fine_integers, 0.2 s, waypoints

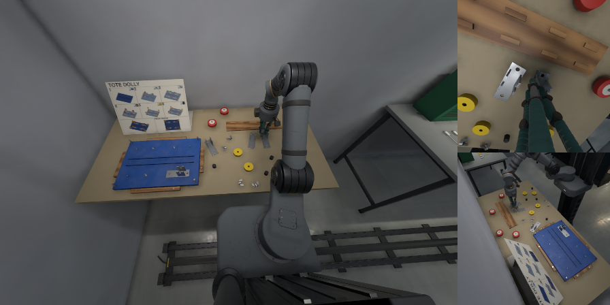R 609 -79 43, 0 -1 -100, 88 -48 0, 21. Base. Camera 11 164 734, 56 -4 -83, -6 -100 0
60895,-7866,4308,26988,15928,-67,2060,0,0,0

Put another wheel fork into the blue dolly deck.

60913,-7870,3807,26981,15928,-43,2062,1,0,0
